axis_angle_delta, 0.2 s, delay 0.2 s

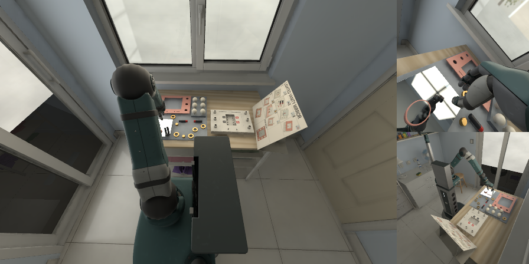R 194 -559 864, 1 -3 -100, 21 -98 3, 28, tips 15 25 125, 21 68 125, 4 68 125. Base. Head -90 52. Camera -60 97 1528, 0 -62 -79, -100 0 0

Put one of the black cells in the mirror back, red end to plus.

position: -11.5 -3.1 -0.1; rotation: -0.03 0.02 -1.00 11.4; gripper: 2.8; thumb: 0.0 0.0 0.0; index: 0.0 0.0 0.0; middle: 0.0 0.0 0.0
head: 0.2 0.0
